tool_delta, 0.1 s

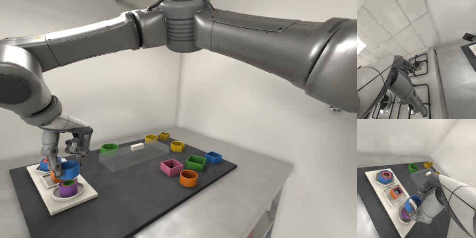R -240 230 404, 0 100 0, 30 0 95, 24, tips 14 23 134, 16 79 135, 7 48 68, -11 47 60. L -363 65 123, 0 100 0, 95 0 -30, 104, tips 9 10 133, 25 -112 135, 7 -113 135, -11 -113 131. Base. Camera 320, 2 23 97, 100 -9 0

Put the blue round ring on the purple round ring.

R495493507500499500485t500511498i501489498m500500500r500500500 L500500500500500500500 B500500500
